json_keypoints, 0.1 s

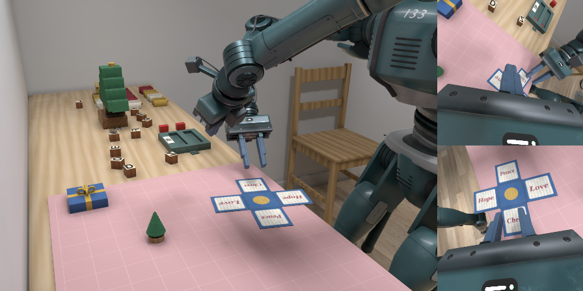R 428 -31 64, 3 73 -68, 100 -4 -1, 31. L 553 50 188, 11 -65 -75, -85 -45 26, 0. Base. Camera 723 820 462, -22 -90 -37, -97 23 0
{"right": {"points": [425.1, -118.7, 146.1, 402.9, -30.0, 64.3, 453.6, -32.3, 63.8]}, "left": {"points": [539.8, 127.8, 278.7, 544.3, 45.6, 190.8, 561.4, 54.7, 185.5]}, "base": [0.0, 0.0, 0.000]}

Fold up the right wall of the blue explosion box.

{"right": {"points": [425.2, -118.6, 145.9, 402.9, -30.0, 64.2, 453.6, -32.2, 63.7]}, "left": {"points": [546.8, 101.2, 273.2, 535.2, 49.2, 165.2, 554.7, 53.0, 163.1]}, "base": [-0.1, -0.3, 0.000]}
